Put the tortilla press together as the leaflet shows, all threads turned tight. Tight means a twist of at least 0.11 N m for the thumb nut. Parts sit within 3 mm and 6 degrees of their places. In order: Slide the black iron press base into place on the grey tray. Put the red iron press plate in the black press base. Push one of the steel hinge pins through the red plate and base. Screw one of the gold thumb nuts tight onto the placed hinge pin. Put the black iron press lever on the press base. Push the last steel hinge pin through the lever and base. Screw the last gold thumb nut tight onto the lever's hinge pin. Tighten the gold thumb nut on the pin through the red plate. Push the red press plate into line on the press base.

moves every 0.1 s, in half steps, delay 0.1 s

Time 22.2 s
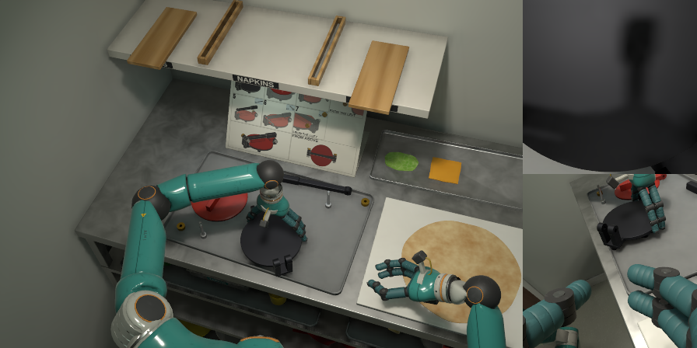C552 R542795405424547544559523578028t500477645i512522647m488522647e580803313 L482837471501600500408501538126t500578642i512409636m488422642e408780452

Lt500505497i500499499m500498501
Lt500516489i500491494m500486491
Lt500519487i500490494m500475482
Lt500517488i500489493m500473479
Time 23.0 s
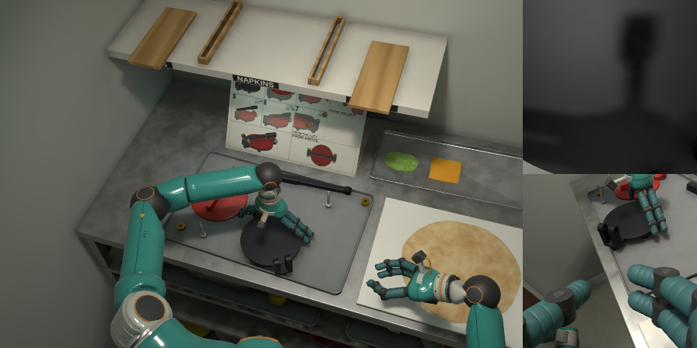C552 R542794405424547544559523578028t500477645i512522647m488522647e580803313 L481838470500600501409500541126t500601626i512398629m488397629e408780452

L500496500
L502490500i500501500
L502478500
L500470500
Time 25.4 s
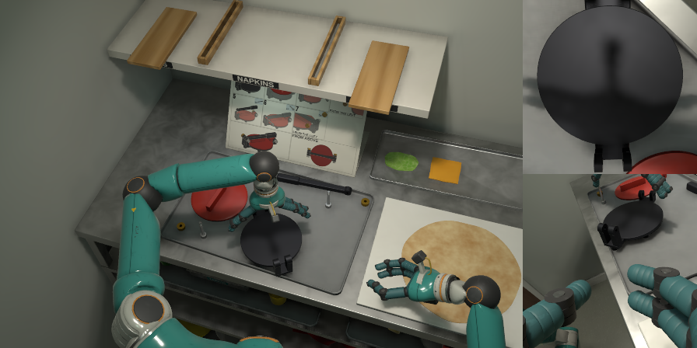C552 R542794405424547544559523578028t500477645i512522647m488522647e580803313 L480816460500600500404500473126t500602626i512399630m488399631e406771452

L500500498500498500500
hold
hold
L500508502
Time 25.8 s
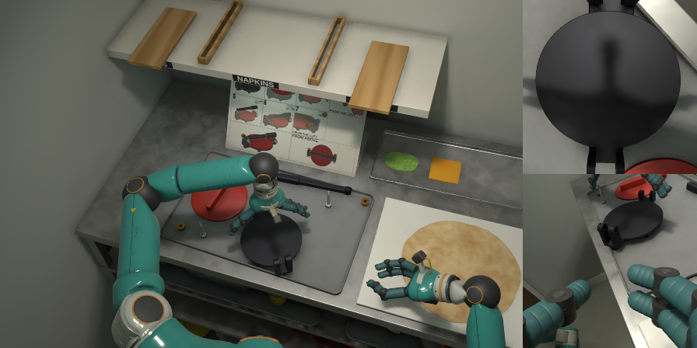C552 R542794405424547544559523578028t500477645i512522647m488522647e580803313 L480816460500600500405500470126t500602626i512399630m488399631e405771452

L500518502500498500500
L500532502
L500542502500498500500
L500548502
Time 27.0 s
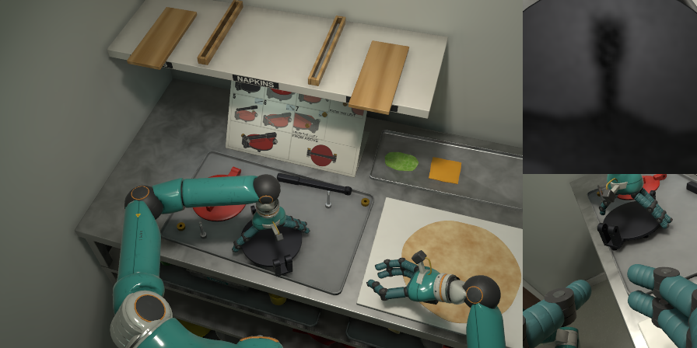C552 R542794405424547544559523578028t500477645i512522647m488522647e580803313 L480838461500600501405500468126t500602626i512399630m488399631e405779452

hold
Lt500496504i500505503m500503501
Lt500488510i500513508m500512506
Lt500488510i500513508
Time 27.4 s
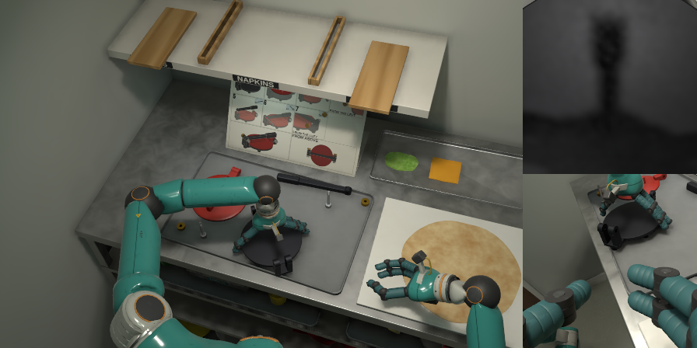C552 R542794405424547544559523578028t500477645i512522647m488522647e580803313 L480838461500600501405500468126t500598629i512404633m488402634e405780452

Lt500488510i500512508m500496495
Lt500499501i500499500m500494495
Lt500498501i500501500m500496498
Lt500493504i500507504m500505504
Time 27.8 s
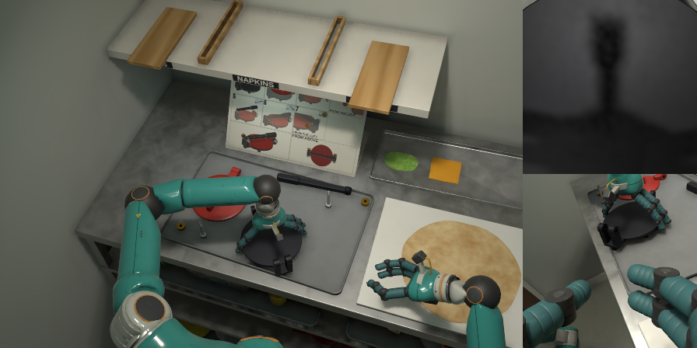C552 R542794405424547544559523578028t500477645i512522647m488522647e580803313 L479838461500600501405500468126t500593634i512407635m488401631e405779452

Li500509505m500507505
Lt500492505i500509505m500506504
Lt500491505i500510505m500505502
hold
Lt500490506i500511506m500504502
Lt500489506i500511506
Li500512507m500504503
L500502500500502498500t500488507i500513507m500505504
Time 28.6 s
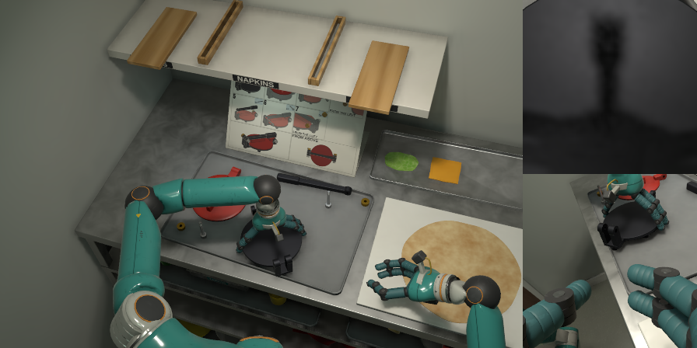C552 R542794405424547544559523578028t500477645i512522647m488522647e580803313 L479838461500600501405500468126t500592634i512409635m488408635e405779452

hold
L500500504500510498500t500487507i500515507m500507504
L500500508500518500500t500486508i500515508
L501502512500530498500
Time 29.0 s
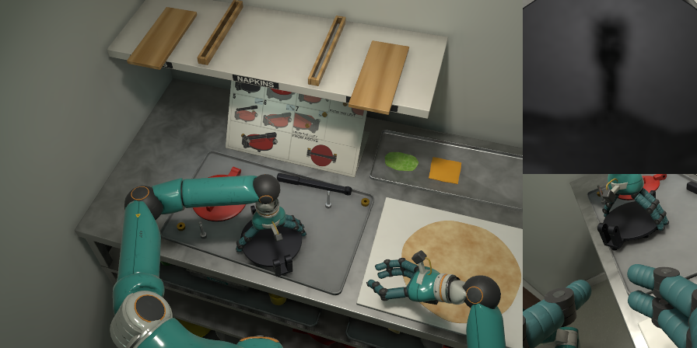C552 R542794405424547544559523578028t500477645i512522647m488522647e580803313 L479838462500600501404500474126t500592634i512410636m488409636e405779452

L501502514500540498500t500482510i500517509m500508504
L503502516500546498500t500481510i500518509
L503504516500550498500t500480510i500520510m500507504
L503504514500552498500t500480509i500523510m500508503
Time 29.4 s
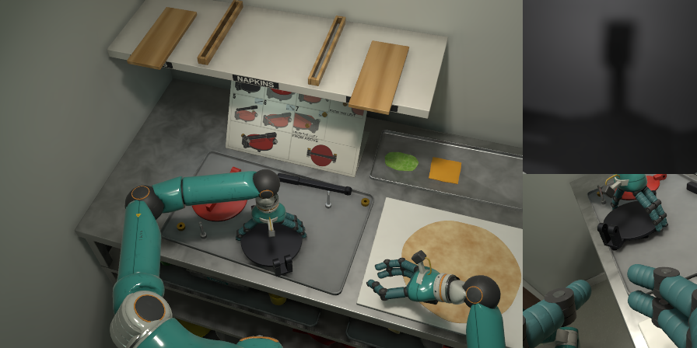C552 R542794405424547544559523578028t500477645i512522647m488522647e580803313 L480837466500600501400500502126t500588637i512410636m488413638e405779452

L501504512500552500500t500481509i500525511m500507503
L500504506500550500500i500528512m500507503
L496506500500544500500t500485506i500530512
L492506498500534502500i500531512
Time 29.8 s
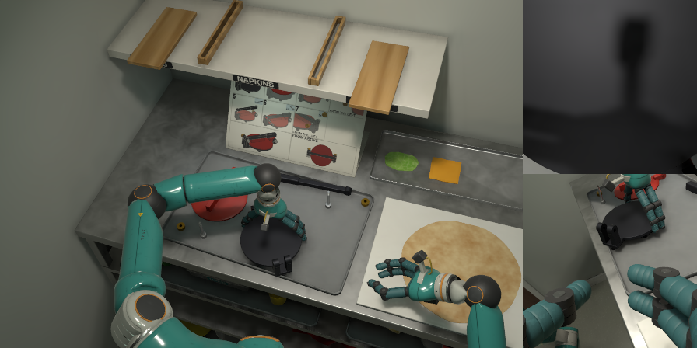C552 R542795405424547544559523578028t500477645i512522647m488522647e580803313 L481837469502600501405501532126t500580641i512410636m488418640e406779452

L490506499500524502500i500533513
L490506497500516502500t500490504i500534513
Li500535513
L486506493500510504500
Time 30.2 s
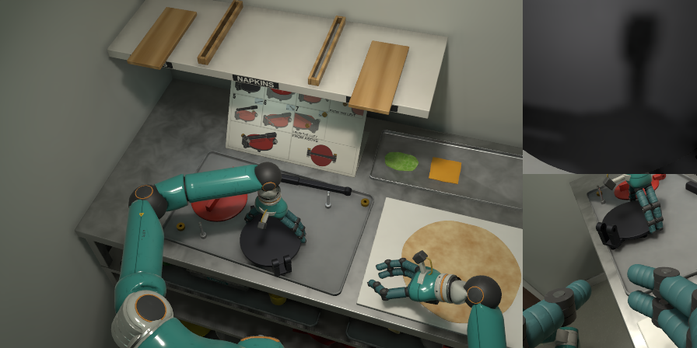C552 R542795405424547544559523578028t500477645i512522647m488522647e580803313 L482837470502600501408502538126t500578642i512410636m488419641e407779452

Lt500492503i500532513
Lt500493502i500530512m500501500
Lt500494502
Lt500496502i500522510m500499500
Lt500498501i500507504m500499500
Lt500501500i500499500
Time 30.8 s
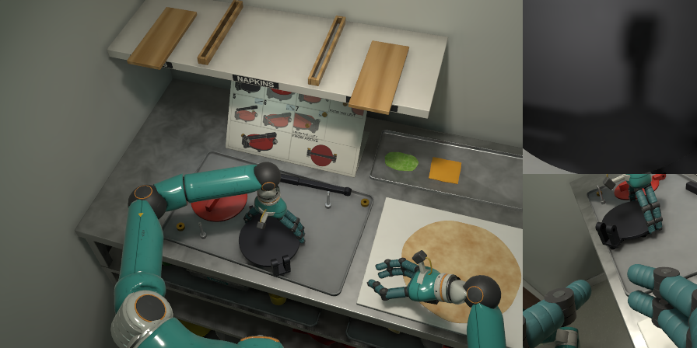C552 R542795405424547544559523578028t500477645i512522647m488522647e580803313 L481837470502600500408502539126t500579642i512411637m488419641e406779452

Lt500502499i500498499m500498499
L492506496t500503498i500499499m500498498
Lt500505497i500499499m500497498
Lt500517488i500492494m500486492
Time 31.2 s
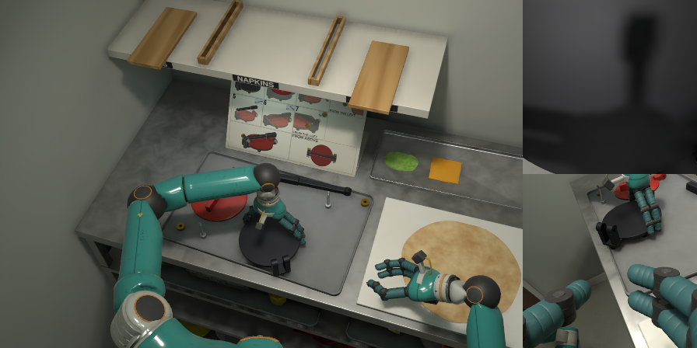C552 R542794405424547544559523578028t500477645i512522647m488522647e580803313 L480838469501600501409501541126t500581641i512404633m488414638e406779452

Lt500518487i500491494m500485491
Lt500516488i500491494m500483489
Li500495496m500492495
Lt500504497i500501501m500497498
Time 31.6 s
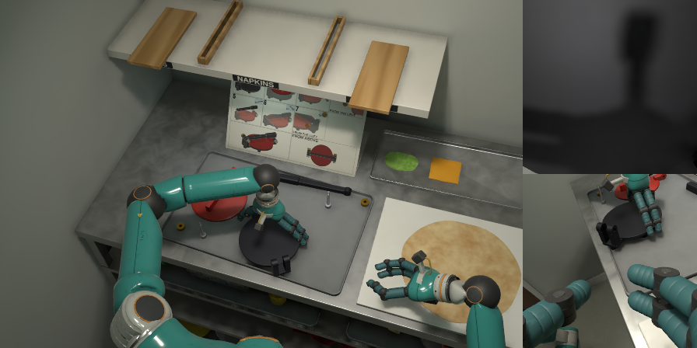C552 R542794405424547544559523578028t500477645i512522647m488522647e580803313 L480838469500600501409500542126t500599628i512395626m488398629e406779452

Li500503502
Lt500501499
L500496500i500501501
L500488500
L500478500
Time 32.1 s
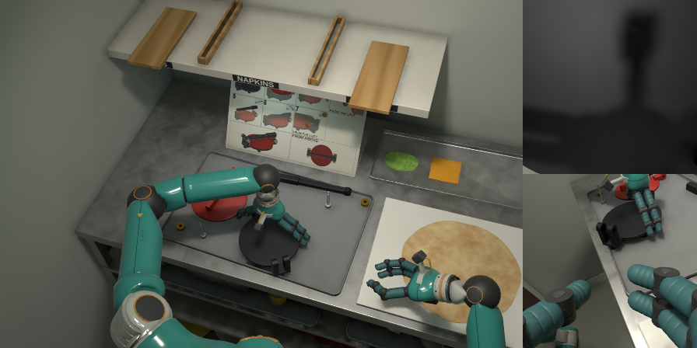C552 R542794405424547544559523578028t500477645i512522647m488522647e580803313 L480837469500600501409500542126t500601626i512397628m488398629e406779452

L500470500
L500458502
L500444502
L502436500e502466502
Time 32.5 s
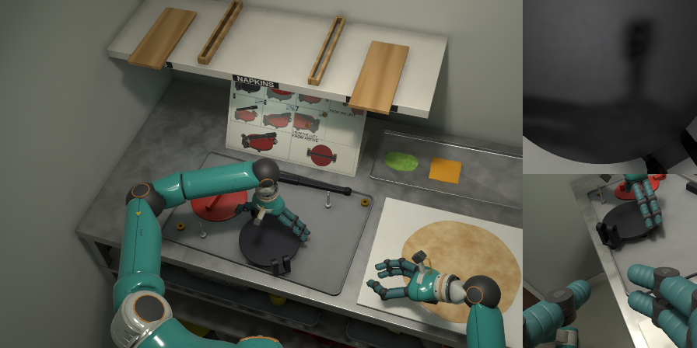C552 R542794405424547544559523578028t500477645i512522647m488522647e580803313 L480829469501600501409500542126t500601626i512397629m488398629e406775452

L500438500
L500452500
L500468500
L500486500
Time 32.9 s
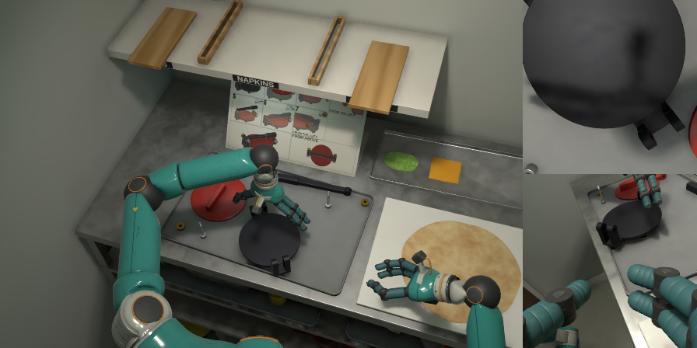C552 R542794405424547544559523578028t500477645i512522647m488522647e580803313 L480817469501600501409500542126t500601626i512397629m488398629e407769452

L500496500
hold
hold
L500502498500492500500
L500502494500484500500
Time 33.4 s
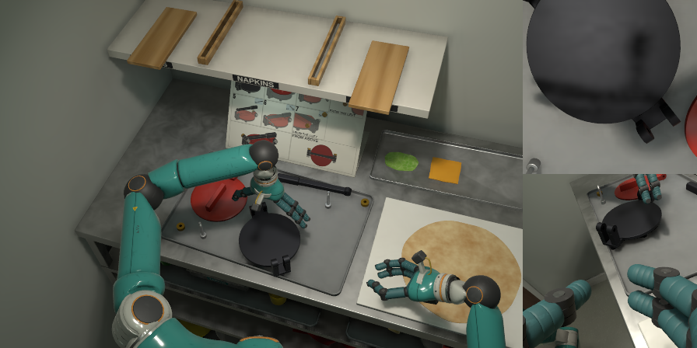C552 R542794405424547544559523578028t500477645i512522647m488522647e580803313 L480816469500600501409500541126t500601626i512397629m488398629e407769452

L497500486500470500500
L495500480500458500500
L495502476498448502500
L496502474498442502500
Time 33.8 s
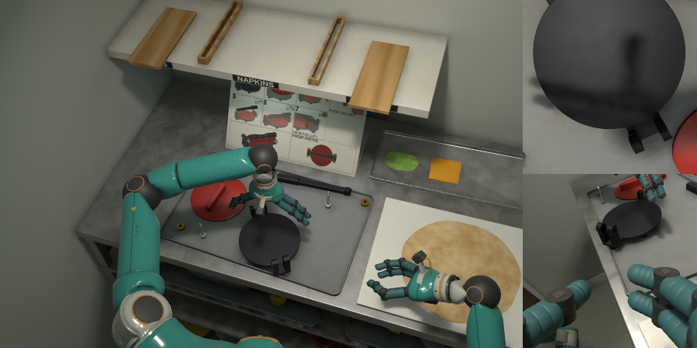C552 R542794405424547544559523578028t500477645i512522647m488522647e580803313 L479816466501600501401500516126t500601626i512397629m488398629e405769452

L497500476500444500500
L497500480500452500500
L497500486500466502500
L497502490500478502500
